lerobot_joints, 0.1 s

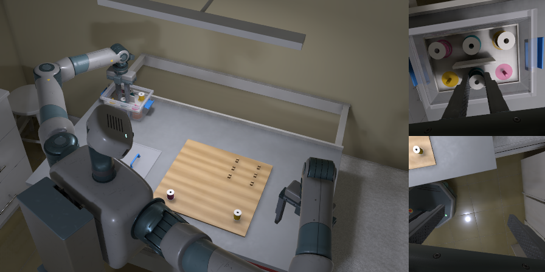R joints 25 113 1 120 -58 101 -151, 333 -502 363, 0 0 -100, 0 -100 0, 128. L joints 91 65 -96 77 -88 85 32, 618 579 89, 0 0 -100, 34 -94 0, 29. Torso joints 679. Base. Camera -430 -724 1431, 57 44 -69, 64 -77 4
{"right_j1.pos": 24.5, "right_j2.pos": 112.8, "right_j3.pos": 1.1, "right_j4.pos": 120.2, "right_j5.pos": -57.9, "right_j6.pos": 101.3, "right_j7.pos": -151.4, "right_grip.pos": 100, "left_j1.pos": 91.4, "left_j2.pos": 65.1, "left_j3.pos": -96.4, "left_j4.pos": 76.8, "left_j5.pos": -88.3, "left_j6.pos": 85.0, "left_j7.pos": 31.8, "left_grip.pos": 22, "t1.pos": 679.2, "forward.pos": 0.0, "left.pos": 0.0, "turn_left.pos": 0.0}

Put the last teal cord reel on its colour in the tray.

{"right_j1.pos": 24.4, "right_j2.pos": 112.8, "right_j3.pos": 1.2, "right_j4.pos": 120.1, "right_j5.pos": -57.9, "right_j6.pos": 101.2, "right_j7.pos": -151.4, "right_grip.pos": 100, "left_j1.pos": 91.3, "left_j2.pos": 65.3, "left_j3.pos": -96.3, "left_j4.pos": 76.8, "left_j5.pos": -88.1, "left_j6.pos": 84.6, "left_j7.pos": 31.5, "left_grip.pos": 34, "t1.pos": 679.0, "forward.pos": 0.0, "left.pos": -0.1, "turn_left.pos": 0.0}
